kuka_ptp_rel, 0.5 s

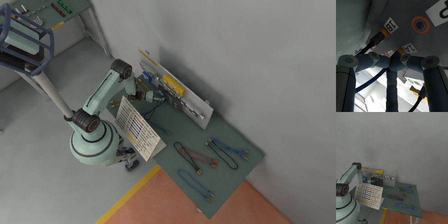R joints -11 63 115 57 -82 -16, 529 -99 861, 68 -71 -19, 35 9 93, 1, tips 0 -11 134, 3 2 130, -10 5 134. Torso joints 305. Base. Camera 20 -705 2278, 28 32 -90, 72 -70 -2

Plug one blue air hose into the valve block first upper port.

PTP_REL {A1 -0.01, A2 -0.04, A3 0.41, A4 -0.03, A5 -0.22, A6 0.32}
GRIP(20.5)
SET_thumb({thumb_x 0.0, thumb_y -20.2, thumb_z 6.6})
SET_index({index_x 20.8, index_y 11.8, index_z 8.0})
SET_middle({middle_x -21.7, middle_y 12.8, middle_z 9.3})
SET_base({forward 0.1, left 0.0, turn_left -0.01})
